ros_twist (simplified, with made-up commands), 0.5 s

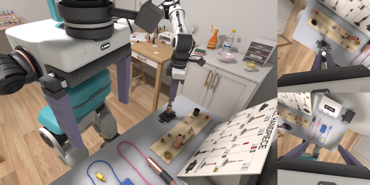R 388 -208 356, 0 0 -100, 0 -100 0, 128. L 409 210 132, 0 0 -100, 43 -90 0, 16. Base. Camera 556 -362 588, -39 69 -61, 85 52 4

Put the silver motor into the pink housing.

right_twist: {linear: {x: 0.000, y: 0.000, z: 0.000}, angular: {x: 0.00, y: 0.00, z: 0.00}}
right_gripper: {position: 0.128}
left_twist: {linear: {x: -0.001, y: 0.000, z: -0.008}, angular: {x: 0.00, y: 0.00, z: 0.00}}
left_gripper: {position: 0.000}
cmd_vel: {linear: {x: 0.000, y: 0.000}, angular: {z: 0.000}}
